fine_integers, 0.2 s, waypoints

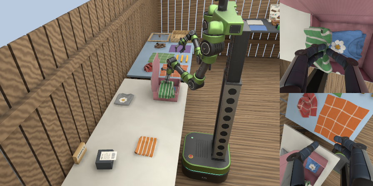R 380 -604 292, 37 -8 -92, -81 -51 -28, 40, tips 0 -29 146, 12 28 146, -12 28 147. L 445 -144 170, 22 24 -95, 3 -97 -24, 0, tips 0 7 142, 12 -9 145, -12 -11 145. Base. Camera 167 1668 1299, 24 -79 -56, -97 -25 -7
38037,-60351,29174,-25757,14844,-5649,3952,0,-2893,14550,1151,2750,14639,-1152,2789,14672,44454,-14393,16981,-28813,-9,-3282,10,0,705,14152,1152,-941,14492,-1151,-1089,14510,0,0,0

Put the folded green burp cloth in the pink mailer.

38047,-60343,29173,-25762,14844,-5653,3939,0,-2907,14549,1151,2767,14636,-1152,2808,14669,44442,-16467,15606,-28672,11,-3273,0,0,-803,13336,1151,555,13793,-1152,526,13791,1,-1,-1
